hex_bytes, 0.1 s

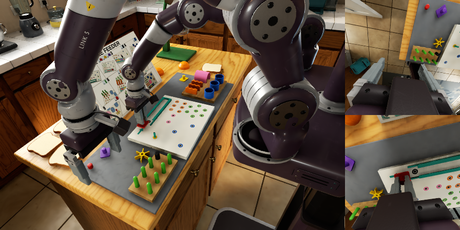R -155 568 678, 1 100 -1, 48 0 87, 14. L -193 405 335, 0 100 0, 48 0 88, 94. Base. Camera 640, -4 63 77, 100 6 0

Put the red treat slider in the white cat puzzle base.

80280C84A800800800FFF800800800800800800000800800800
